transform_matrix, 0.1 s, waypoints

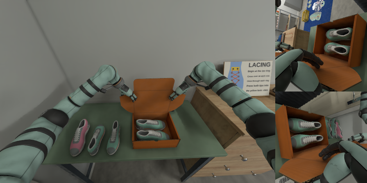R 619 -164 1037, 41 6 -91, -53 83 -18, 59, tips 13 3 105, 18 75 106, 4 75 105. L 570 133 1037, 40 7 -91, 24 95 18, 59, tips 12 -3 104, 18 -75 105, 4 -75 106. Base. Camera 143 12 1403, 80 12 -58, 13 -99 -1
right matrix: -0.744 -0.528 0.410 0.619 -0.554 0.830 0.064 -0.164 -0.374 -0.179 -0.910 1.037; gripper: 0.059; thumb: 0.013 0.003 0.105; index: 0.018 0.075 0.106; middle: 0.004 0.075 0.105
left matrix: -0.883 0.238 0.404 0.570 0.291 0.954 0.074 0.133 -0.368 0.183 -0.912 1.037; gripper: 0.059; thumb: 0.012 -0.003 0.104; index: 0.018 -0.075 0.105; middle: 0.004 -0.075 0.106
base: 0.000 0.000 0.000

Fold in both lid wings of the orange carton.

right matrix: -0.846 -0.340 0.410 0.611 -0.345 0.936 0.063 -0.161 -0.406 -0.088 -0.910 1.040; gripper: 0.033; thumb: 0.014 0.025 0.103; index: 0.018 0.061 0.105; middle: 0.003 0.067 0.104
left matrix: -0.913 0.027 0.406 0.564 0.061 0.996 0.071 0.127 -0.403 0.089 -0.911 1.040; gripper: 0.058; thumb: 0.013 -0.003 0.104; index: 0.017 -0.075 0.105; middle: 0.003 -0.074 0.105
base: 0.001 0.000 0.000
